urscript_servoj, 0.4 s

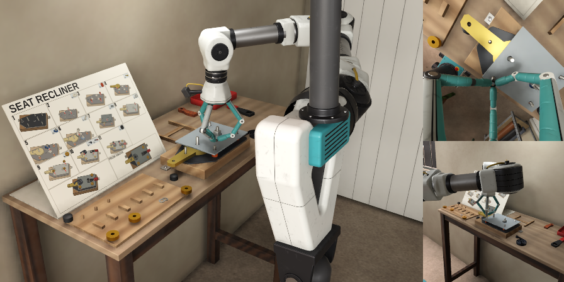R joints 125 66 -116 119 -80 85 -50, 423 -255 63, 0 0 -100, 17 -98 0, 9, tips 0 -10 168, 9 5 168, -10 6 168. Torso joints 276. Base. Camera -307 790 708, 52 -73 -44, -81 -58 1
servoj([2.1778, 1.1525, -2.0261, 2.0710, -1.3925, 1.4912, -0.8802])
rq_move(242)
set_thumb([0.000, -0.010, 0.168])
set_index([0.009, 0.005, 0.168])
set_middle([-0.010, 0.006, 0.168])
set_torso([0.276])
set_base([0.000, 0.000, 0.0000])

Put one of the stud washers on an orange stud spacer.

servoj([2.1272, 1.1563, -2.0418, 2.0759, -1.4403, 1.4450, -0.8763])
rq_move(255)
set_thumb([0.000, -0.007, 0.166])
set_index([0.004, 0.004, 0.166])
set_middle([-0.006, 0.004, 0.166])
set_base([0.000, 0.000, 0.0003])
